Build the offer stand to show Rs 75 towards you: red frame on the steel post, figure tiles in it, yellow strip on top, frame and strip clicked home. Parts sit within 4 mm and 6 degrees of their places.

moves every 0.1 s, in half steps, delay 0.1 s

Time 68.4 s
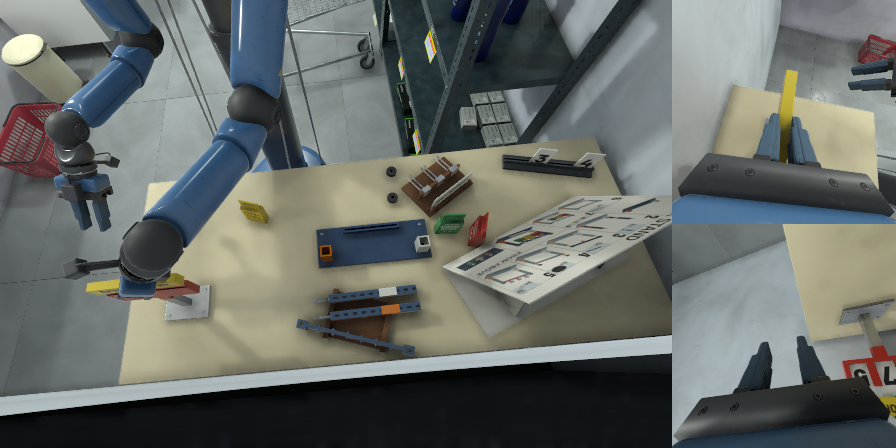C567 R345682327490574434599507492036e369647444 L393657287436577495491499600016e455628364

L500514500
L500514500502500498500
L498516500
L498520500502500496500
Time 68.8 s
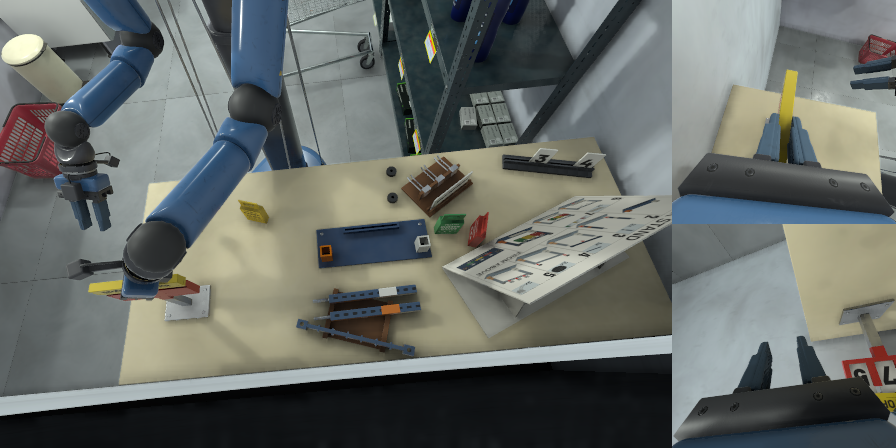C567 R345682328490574434599507492036e369647444 L392658287436577495491499600016e455628364

L496524500
L496528500
L496530500503500494500
hold
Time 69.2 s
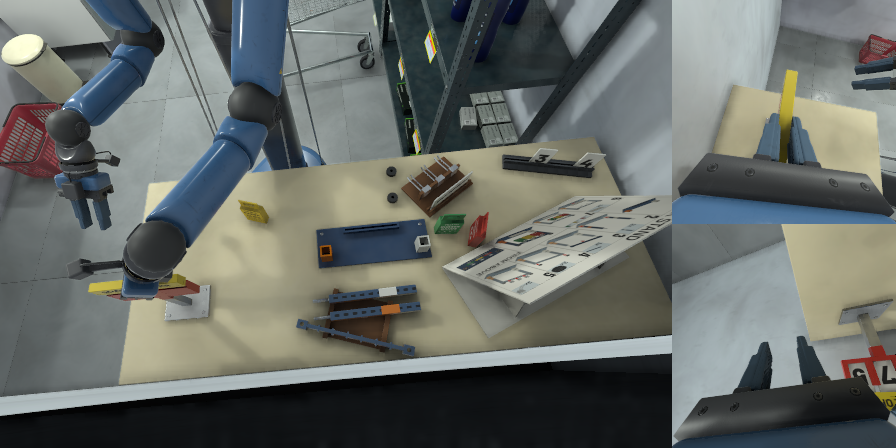C567 R346681328490574434599507492036e369647444 L392658287436577494491500600016e455628364

hold
L498520500502500496500
L500512500
L502506500502500498500
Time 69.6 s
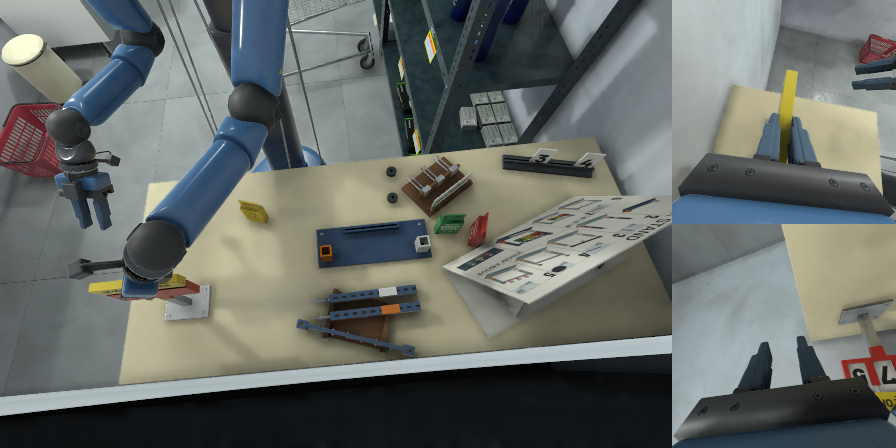C567 R345682328490574434599507492036e369647444 L392658287436577494491500600016e455628364

L502502500
L502500500
L502498500
hold
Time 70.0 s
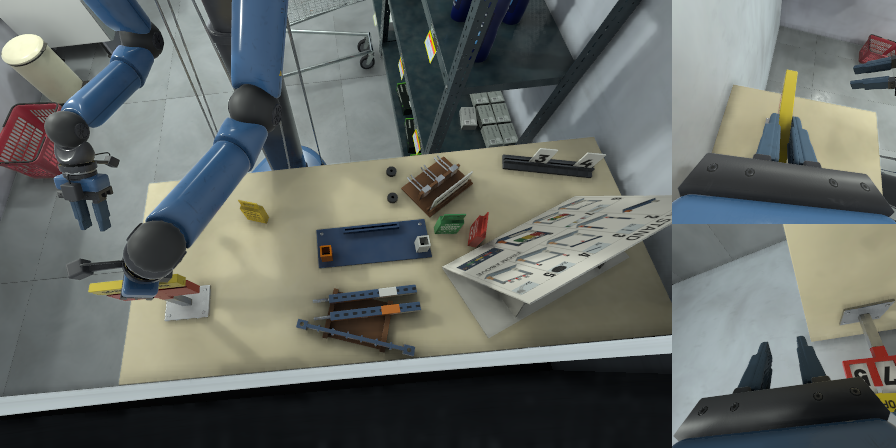C567 R345682327490574434599507492036e369647444 L392658287436577494491500600016e455628365

hold
hold
hold
hold
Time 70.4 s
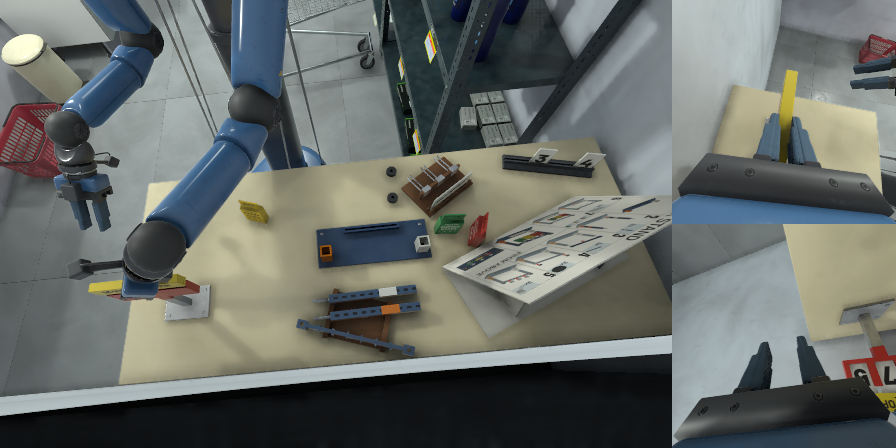C567 R345682327490574434599507492036e369647444 L392658287436577494491500600016e455628365

hold
hold
hold
hold
